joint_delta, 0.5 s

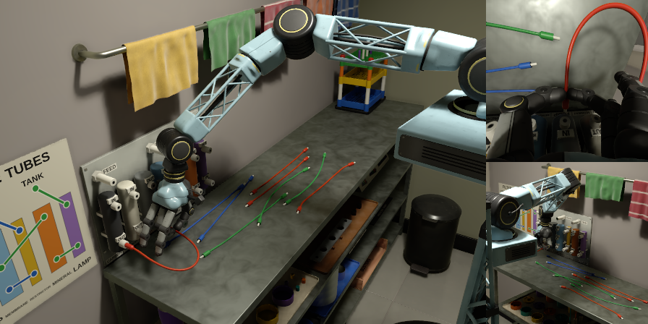R joints -13 80 48 74 -64 47 -24, 681 540 78, 3 13 -99, -15 98 13, 0, tips 0 -13 158, 30 94 176, 0 9 161, -30 94 176. Torso joints 750. Base. Camera -222 1161 867, 62 -64 -46, -73 -68 -4

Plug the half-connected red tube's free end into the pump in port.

R500494499501500501500501t500503499i500503499m500494497r500502499
